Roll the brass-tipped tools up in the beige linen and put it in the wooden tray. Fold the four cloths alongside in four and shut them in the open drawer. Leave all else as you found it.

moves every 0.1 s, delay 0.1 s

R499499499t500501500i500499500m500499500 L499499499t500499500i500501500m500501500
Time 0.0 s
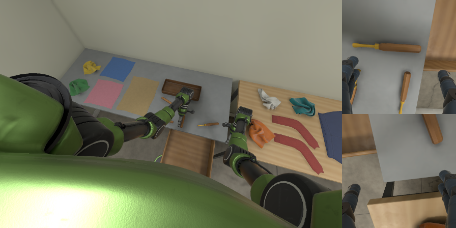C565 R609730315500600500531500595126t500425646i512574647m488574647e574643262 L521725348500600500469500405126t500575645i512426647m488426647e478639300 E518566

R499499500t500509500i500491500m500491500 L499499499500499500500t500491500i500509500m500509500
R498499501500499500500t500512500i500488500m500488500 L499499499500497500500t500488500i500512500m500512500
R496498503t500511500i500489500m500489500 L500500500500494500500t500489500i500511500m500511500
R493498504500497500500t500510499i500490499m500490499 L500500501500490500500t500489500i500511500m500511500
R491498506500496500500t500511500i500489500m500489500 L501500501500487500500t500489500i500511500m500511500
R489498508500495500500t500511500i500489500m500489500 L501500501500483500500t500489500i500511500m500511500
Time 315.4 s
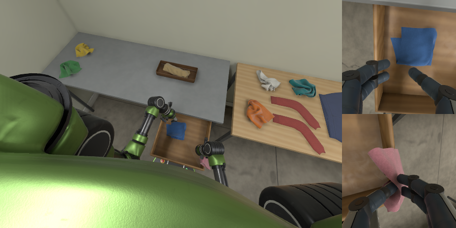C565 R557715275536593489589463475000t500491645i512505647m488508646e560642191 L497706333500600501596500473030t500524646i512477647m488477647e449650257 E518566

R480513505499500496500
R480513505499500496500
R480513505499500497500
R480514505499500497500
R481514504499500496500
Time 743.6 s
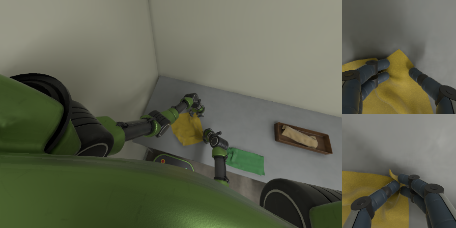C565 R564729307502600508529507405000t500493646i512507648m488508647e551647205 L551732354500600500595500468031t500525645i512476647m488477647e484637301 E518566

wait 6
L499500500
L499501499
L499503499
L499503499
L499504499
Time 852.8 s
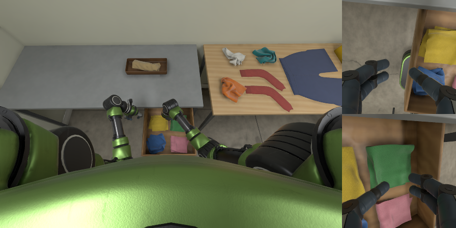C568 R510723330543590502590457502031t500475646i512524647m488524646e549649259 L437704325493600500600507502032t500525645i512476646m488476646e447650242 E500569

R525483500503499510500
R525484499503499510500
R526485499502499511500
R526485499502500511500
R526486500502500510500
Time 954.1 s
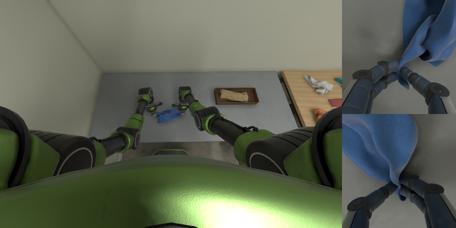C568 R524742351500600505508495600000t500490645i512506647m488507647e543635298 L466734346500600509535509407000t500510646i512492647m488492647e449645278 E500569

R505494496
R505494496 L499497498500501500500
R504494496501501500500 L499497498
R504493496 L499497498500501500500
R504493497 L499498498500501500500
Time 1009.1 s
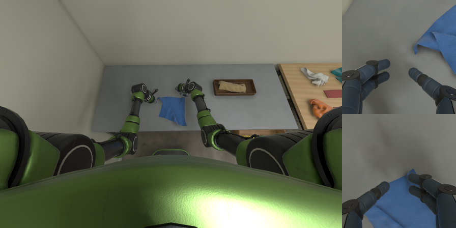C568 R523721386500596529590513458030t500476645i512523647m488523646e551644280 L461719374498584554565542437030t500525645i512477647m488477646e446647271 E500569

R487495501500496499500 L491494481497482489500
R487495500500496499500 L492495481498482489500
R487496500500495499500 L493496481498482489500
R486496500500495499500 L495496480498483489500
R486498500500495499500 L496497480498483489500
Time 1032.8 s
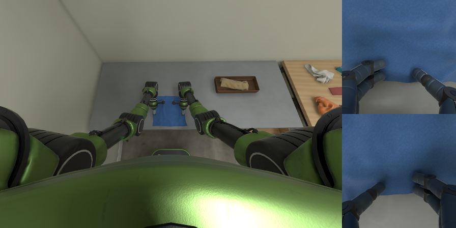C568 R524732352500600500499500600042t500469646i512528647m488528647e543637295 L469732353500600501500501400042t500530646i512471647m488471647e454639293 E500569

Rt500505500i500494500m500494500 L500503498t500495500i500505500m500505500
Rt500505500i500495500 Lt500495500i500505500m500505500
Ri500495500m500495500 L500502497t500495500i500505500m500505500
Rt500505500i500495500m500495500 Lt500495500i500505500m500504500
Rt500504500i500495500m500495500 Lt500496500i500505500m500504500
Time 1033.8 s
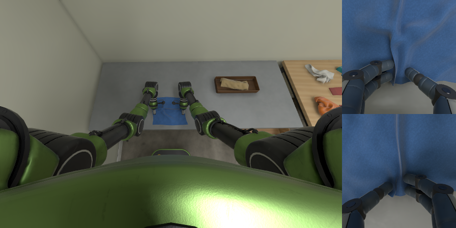C568 R524732351500600500499500600016t500482645i512515646m488515646e544638294 L469732352500600501500501400018t500518645i512484646m488483646e454639293 E500569

Ri500495500m500496500 Lt500496500i500504500m500504500
Rt500503500i500496500m500496500 L500503498t500495500i500505500m500505500
R500503499t500503501i500496501m500496501 L500502498t500495500i500505500
Rt500503501i500496501m500496501 Lt500496500i500504500m500504500
R500502498t500504500i500495500m500496500 Lt500496500i500505500m500504500
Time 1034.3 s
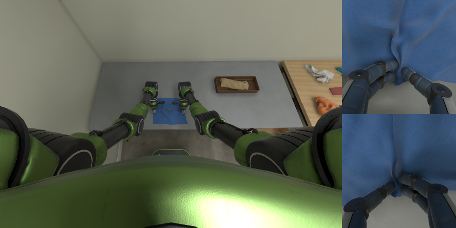C568 R524732351500600500499500600005t500486645i512508646m488509646e543637294 L469732352500600501500501400005t500511645i512490646m488488646e454639293 E500569

Rt500499500i500494500m500495500 L500503498t500495500i500505500m500504500
Rt500499500i500494500m500495500 Lm500504500
Rm500495500 Lt500495500i500500501m500504500
R501502498m500495500 Lt500500499i500500499m500505500
Rt500505498i500497498m500498498 L499503498m500505500
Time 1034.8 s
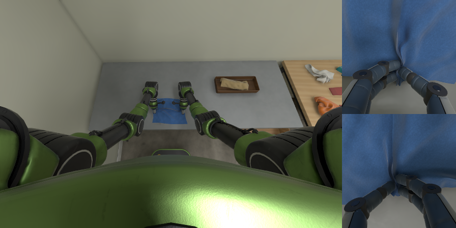C568 R524732352500600500499500600001t500485646i512503647m488504647e543638294 L469732352500600501500501400000t500507646i512493647m488491647e454639293 E500569

Rt500509497i500494497m500496497 Lt500497499i500503499m500502499
Rt500511496i500493496m500494497 L500502498t500492498i500505499m500503499
Lt500489496i500507498m500505498
hold
R500502499
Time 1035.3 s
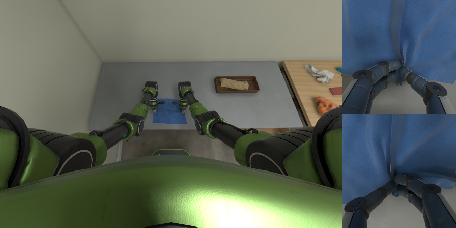C568 R524732351500600500499500600000t500486645i512502647m488504646e543638294 L469732352500600501500501400000t500507646i512493647m488492647e454639293 E500569

L500503499i500507497
R500503499
hold
R500502498
L500502499
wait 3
L500503498
hold
hold
L500502499
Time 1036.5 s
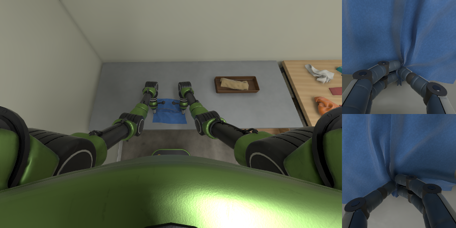C568 R524732351500600500499500600000t500486645i512502647m488503646e543638294 L469732352500600501500501400000t500507646i512493647m488492646e454639293 E500569

R500503499
hold
R500502499
L500503499
hold
hold
L500502498
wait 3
R501500498501500500500 L499500498
R501498498502500500500 L499497498502500500500
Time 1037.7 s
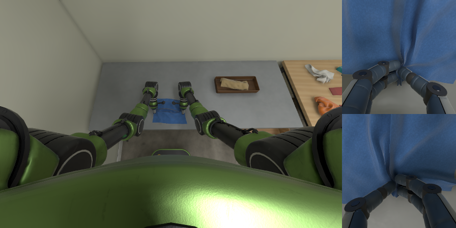C568 R524732351500600500499500600000t500486645i512502647m488503646e544638294 L469732352500600501500501400000t500506646i512493647m488492646e454639292 E500569

R501493498504500500500 L499492497504500500500
R501487497506500500500 L499487496506500500500
R500480496509500500500m500494497 L499481494508500500500m500506497
R500477495511500500500 L499477492510499500500
R500476494511500500500 L500476490511499500500
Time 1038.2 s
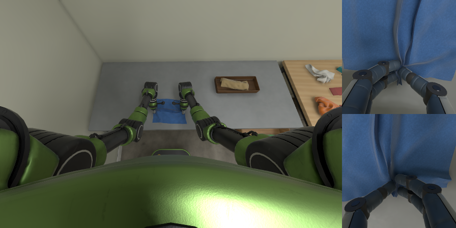C568 R524728350500600506499494600000t500487645i512502647m488503646e545641286 L469728351500600506500506400000t500506646i512493647m488492647e452643284 E500569

R501476493511500500500 L500476490511500500500
R501477491510500500500 L500477489511500500500
R501478488510500500500 L500477488510500501500
R500478486510500500500 L500478486510500501500
R500478485510500500500 L500478485510500500500
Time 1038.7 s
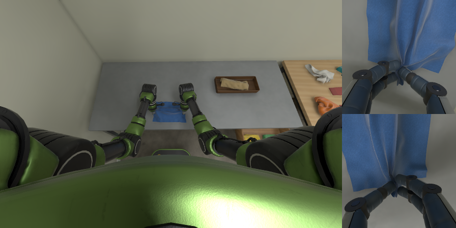C568 R524718348500597523499477597000t500487645i512503647m488503646e549648268 L468718347500597523501523403000t500506646i512493647m488492646e449648266 E500569

R500479484510500500500 L500479485510500500500
R500479484510500500500 L500480485510500500500
R501480484510500500500 L501480485509500500500
R501480484510500500500 L501480484509500500500
R500480484509500500500 L501480484509500500500
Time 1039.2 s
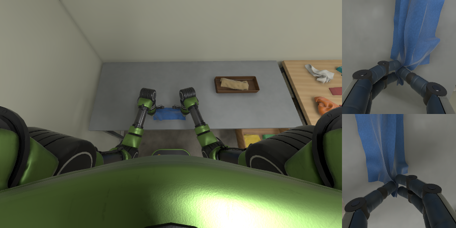C568 R524710343500593536499464593000t500487645i512503647m488504646e552649258 L468710342500593536501536407000t500506645i512493647m488492646e447650255 E500569

R500480484508500500500 L500480483509500500500
R500480483508500500500 L500480483508500500500
R500481483508500500500 L500480483508500500500
R501482483507500500500 L500482484507500500500
R501484485506500500500 L500485485506500500500
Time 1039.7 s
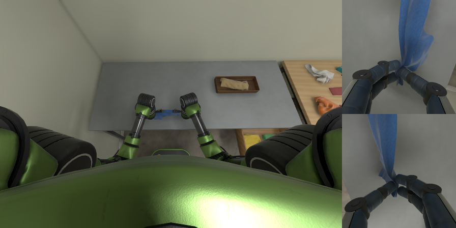C568 R524701336500588548499452588000t500487645i512503647m488504646e558650244 L469700335500588548501548412000t500506645i512493647m488492646e443650241 E500569

R500488489505500500500 L500489488505500500500
R500492492 L500492492
R500496495502500500500
L500498498501500500500
hold
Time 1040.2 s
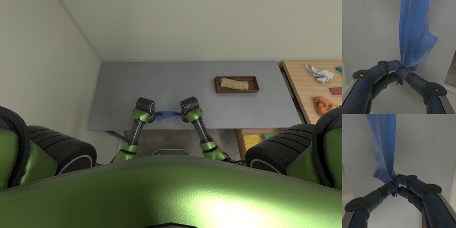C568 R524696333500585552499448585000t500487645i512503647m488504646e560649240 L469696332500585552501552415000t500506645i512493647m488492646e441649237 E500569

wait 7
L500499499
hold
hold
hold
hold
hold
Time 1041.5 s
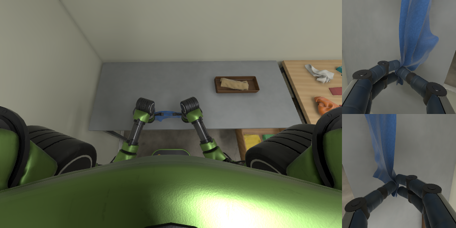C568 R524696332500585553499447585000t500487645i512503647m488504646e560649240 L469696332500585553501553415000t500506645i512493647m488492646e441649236 E500569

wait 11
R500499497 L500499497
R500499494 L500499494
R501499489 L500499489
R501499485 L500499484
R501499480 L500499480
R501499477 L500499477
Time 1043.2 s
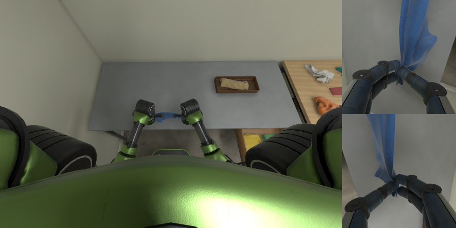C568 R524696328500585553499447585000t500487645i512503647m488504646e562649236 L468696328500585553501553415000t500506645i512493647m488492646e439648233 E500569

R501500475500500501500 L499499475
R501500475 L499499474
R501500474 L500499474
R501499475 L500500474
R501500474 L500500475
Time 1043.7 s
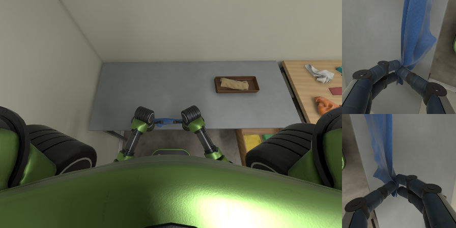C568 R525696319499585553499447585000t500487645i512503647m488504646e566647230 L468696318500585553501553415000t500506645i512493647m488492646e435646226 E500569

R501501475 L500501475
R501504476 L500504476
R501507477 L500508476
R501512479 L500512479
R500516482 L500516481
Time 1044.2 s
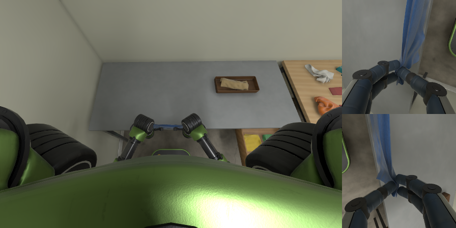C568 R525698309499585553499447585000t500487645i512503647m488504646e572645224 L468698309500585553501553415000t500506645i512493647m488492646e429643219 E500569

R500520486 L500519486
R500522490498500500500 L500521491499500500500
R501523494497500500500 L500523495497500500500
R501524497496500500500 L500524497496500500500
R500524498495500500500 L500524498495500500500
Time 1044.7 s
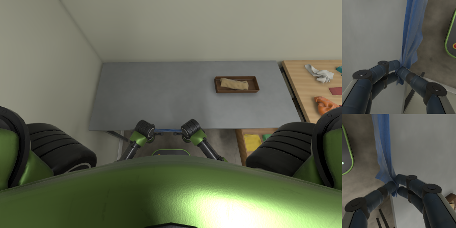C568 R525706305500586551499449586000t500487645i512503647m488504646e576643222 L468706304499586551501551414000t500506645i512493647m488492646e426641216 E500569

R500524499495500501500 L500524499495500500500
R500524501494500500500 L500524501494500500500
R500523503493500500500 L500523503493500500500
R500521508492500500500 L500521508492501500500
R500519513492500500500 L500519513492500500500
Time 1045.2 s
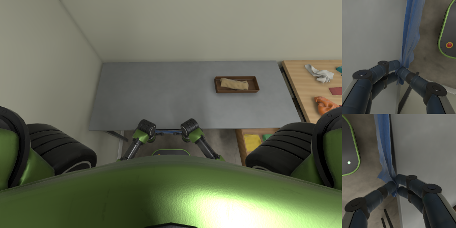C568 R525717305499590544499456590000t500487645i512503647m488504646e572645224 L468717304499590544501544410000t500506645i512493647m488492646e429643219 E500569

R500516518492500500500 L500517518491500500500
R500514520491500500500 L500514520491500500500
R499511522492500500500 L500511522492500500500
R500509523492500500500 L500508523492500500500
R500506524493500500500 L499506523493500500500
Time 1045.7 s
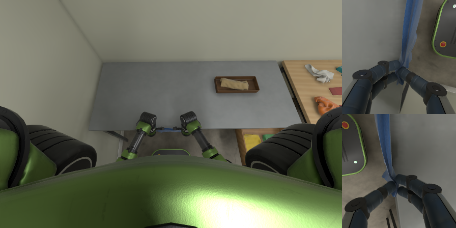C568 R525723312499595533500467595000t500487645i512503647m488503646e564648233 L468723311500595533501533405000t500506645i512493647m488492646e437648230 E500569

R500505524494500500500 L499505524494500500500
R499504524494500499500 L499504524494500500500
R499503524494500499500 L500503524494500500500
R500502525494500499500 L500503525494500500500
R500502525495500500500 L500503525494500500500
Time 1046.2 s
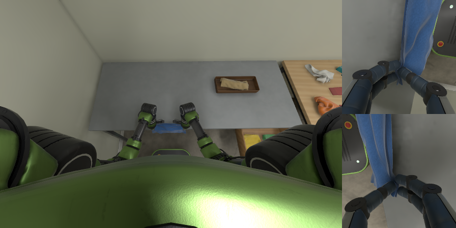C568 R525726322499597523499477597000t500487645i512503647m488503646e557650246 L468725321500597523501523403000t500506645i512493647m488492646e443650243 E500569

R500502525495500500500 L499502525495500500500
R500502524495500500500 L499501524495500501500
R500502524495500500500 L499501524495500501500
R499502524495500500500 L500501524495500500500
R499501524495500500500 L500502524496500500500
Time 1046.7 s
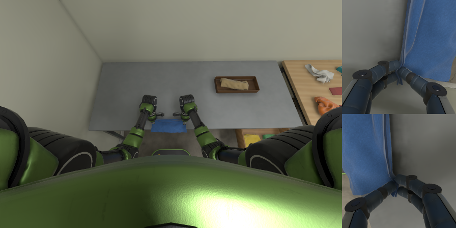C568 R525727332499599516499484599000t500487645i512503647m488503646e552649259 L468727332499599516501516401000t500506645i512493647m488492646e447650257 E500569

R500501524495500499500 L500501524496500500500
R500501524495500500500 L500501524495500500500
R500501524495500500500 L500501524495500500500
R500501524495500500500 L500501524495500500500
R500501525495500500500 L499501524495500500500
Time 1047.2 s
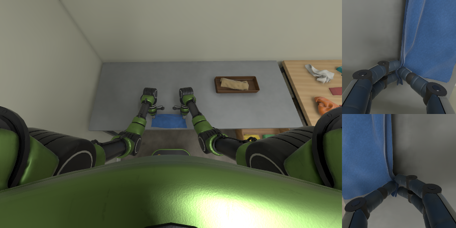C568 R525728342499600508499492600000t500487645i512503647m488503646e548646274 L468728342500600509501509400000t500506645i512493647m488492646e450647272 E500569

R499501525495500500500 L499501524495500500500
R499501524495500500500 L499501524495500500500
R500500522496500499500 L500500522495500500500
R500500519496500500500 L500500520496500500500
R500499514497500500500 L500499515497500500500
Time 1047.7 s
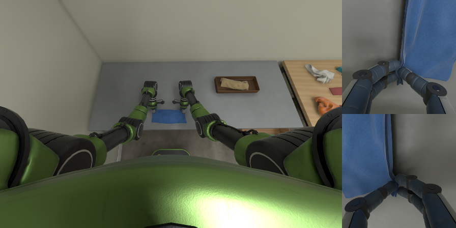C568 R524729353500600500499500600000t500487645i512503647m488503646e544637293 L468729352500600500501500400000t500506645i512493647m488492646e453639291 E500569

R500499509 L500499510498500500500
hold
R500499501
hold
hold
